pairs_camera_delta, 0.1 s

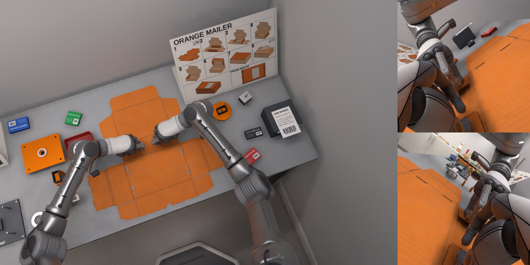R -147 39 1361, -32 41 85, -88 19 -43, 0, tips 18 40 121, 19 66 122, 7 47 75, -11 44 67. L -244 72 1349, 32 19 93, -88 41 22, 1, tips 18 -39 120, 19 -66 122, 7 -47 75, -11 -44 67. Base. Camera 2099, 0 -32 -95

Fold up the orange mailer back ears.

R: position x=+4 y=-8 z=-32 rotation rx=+1.5 ry=+3.3 rz=-1.2 grip=+2 thumb thumb_x=-1 thumb_y=-3 thumb_z=+0 index index_x=-1 index_y=+1 index_z=+1 middle middle_x=+0 middle_y=+0 middle_z=+1 ring ring_x=+0 ring_y=+0 ring_z=+2 | L: position x=-1 y=-6 z=-32 rotation rx=-1.4 ry=-3.3 rz=+1.1 grip=+2 thumb thumb_x=-1 thumb_y=+3 thumb_z=+0 index index_x=+0 index_y=-1 index_z=+1 middle middle_x=+0 middle_y=+0 middle_z=+2 ring ring_x=+0 ring_y=+0 ring_z=+2 | base forward=+0 left=+0 turn_left=+0.0
